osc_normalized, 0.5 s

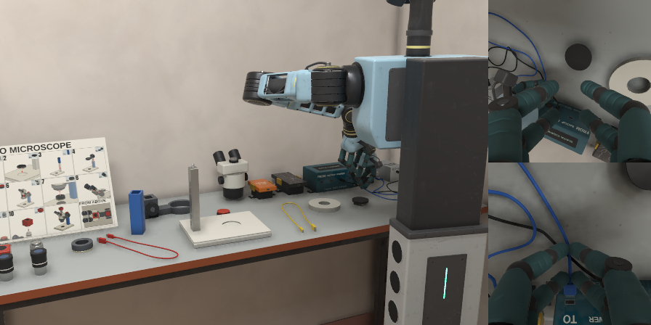R 517 -58 44, 22 3 -98, -22 98 -2, 0, tips 18 -8 132, 19 6 133, -19 9 132, -19 -8 131. L 387 19 151, 34 -25 -91, -29 89 -36, 22, tips 19 19 131, 19 -19 131, -19 -19 131, -19 19 131. Base. Camera -1223 687 607, 95 -17 -25, -17 -98 -1

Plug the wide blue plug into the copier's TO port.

[0.019, 0.006, 0.004, -0.004, 0.000, 0.001, 1.00, 0.000, 0.000, 0.000, 0.000, 0.000, 0.000, 0.000, 0.000, 0.000, 0.000, 0.000, 0.000, 0.000, 0.000, 0.000, 0.000, 0.000, 0.000, 0.61, 0.000, 0.000, 0.000, 0.000, 0.000, 0.000, 0.000, 0.000, 0.000, 0.000, 0.000, 0.000, 0.000, 0.000, 0.000]
